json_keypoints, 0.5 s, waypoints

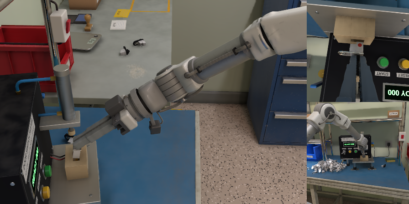R 595 402 171, 33 78 -53, -92 39 0, 5. Camera -7 590 681, 70 -45 -55, -54 -84 0
{"arm": {"points": [555.5, 307.5, 234.1, 606.4, 396.8, 171.0, 583.3, 406.5, 171.0]}}

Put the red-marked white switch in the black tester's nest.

{"arm": {"points": [555.9, 313.9, 232.7, 602.7, 400.2, 163.1, 584.2, 408.0, 163.1]}}
